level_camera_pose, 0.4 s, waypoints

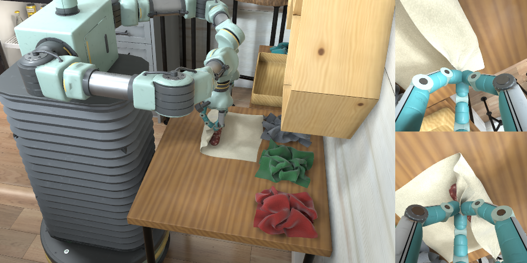R 57 770 1015, -6 100 1, -31 -3 95, 0, tips 0 -9 144, 6 4 143, -7 3 143. L 90 765 1169, -6 100 1, -98 -6 21, 0, tips 0 7 143, 5 -2 143, -6 -2 143. Base. Camera 846, 0 62 79, 100 0 0
R514693504494600501469497595000t500500500i500500500m500500500 L523691542494600501402494521000t500500500i500500500m500500500 B500500500

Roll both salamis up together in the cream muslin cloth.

R518697503492600501469496595005t500514491i482489486m519491487 L526696542491600501402491520009t500487493i481510485m519509486
